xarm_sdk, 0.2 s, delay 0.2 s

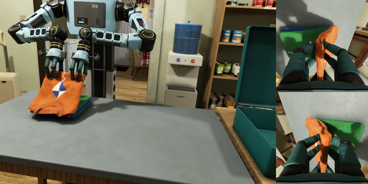R 457 -61 161, 44 6 -89, -90 -1 -44, 1, tips 18 -4 130, 19 13 132, -19 9 132, -19 -8 131. L 457 63 161, 44 -4 -89, 90 1 44, 1, tips 18 5 131, 19 -13 132, -19 -11 132, -19 8 131. Base. Camera 1366 472 413, -95 -12 -30, -14 99 6
right.set_servo_cartesian([457.2, -61.0, 160.9, -153.6, 2.7, -88.2])
right.set_gripper_position(8)
right.move_thumb(18.2, -4.3, 130.5)
right.move_index(18.6, 13.0, 132.3)
right.move_middle(-18.6, 9.4, 132.2)
right.move_ring(-18.6, -8.3, 131.0)
left.set_servo_cartesian([456.7, 62.9, 161.4, 153.6, 2.5, 89.2])
left.set_gripper_position(11)
left.move_thumb(18.2, 5.0, 130.5)
left.move_index(18.6, -12.6, 132.1)
left.move_middle(-18.6, -11.1, 132.5)
left.move_ring(-18.6, 7.6, 131.5)
base.move(0.0, 0.0, 0.0)

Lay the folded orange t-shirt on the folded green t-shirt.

right.set_servo_cartesian([440.5, -60.0, 143.3, -148.7, 2.9, -88.0])
right.set_gripper_position(0)
right.move_thumb(18.4, 26.0, 109.4)
right.move_index(18.6, -32.2, 96.2)
right.move_middle(-18.6, -33.4, 96.7)
right.move_ring(-18.6, 33.4, 96.3)
left.set_servo_cartesian([439.5, 62.7, 143.4, 148.4, 2.4, 89.0])
left.set_gripper_position(0)
left.move_thumb(18.5, -24.8, 109.4)
left.move_index(18.6, 32.6, 96.0)
left.move_middle(-18.6, 33.4, 96.1)
left.move_ring(-18.6, -33.9, 95.6)
base.move(-0.1, 0.2, 0.0)
